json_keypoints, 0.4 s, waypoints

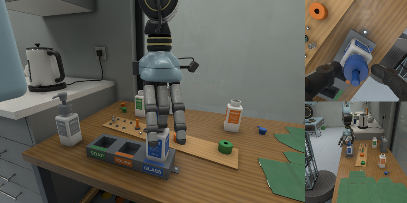R 493 -77 163, 1 0 -100, -88 -47 0, 52, tips 0 -39 176, 30 108 170, 0 37 178, -30 110 169. Base. Camera 130 -193 339, 89 33 -32, 35 -94 0
{"arm": {"points": [492.0, -76.7, 282.8, 524.6, -59.7, 163.0, 460.7, -93.8, 162.7], "thumb": [0.0, -38.5, 175.8], "index": [30.3, 107.7, 169.8], "middle": [0.0, 37.2, 177.6], "ring": [-30.3, 109.8, 168.6]}, "base": [0.0, 0.0, 0.000]}

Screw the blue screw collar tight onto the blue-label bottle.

{"arm": {"points": [492.9, -77.7, 284.6, 505.3, -42.5, 164.8, 481.8, -112.3, 164.4], "thumb": [0.0, -39.5, 175.8], "index": [30.3, 124.5, 157.0], "middle": [0.0, 37.3, 177.6], "ring": [-30.3, 124.1, 157.3]}, "base": [0.1, 0.0, 0.000]}
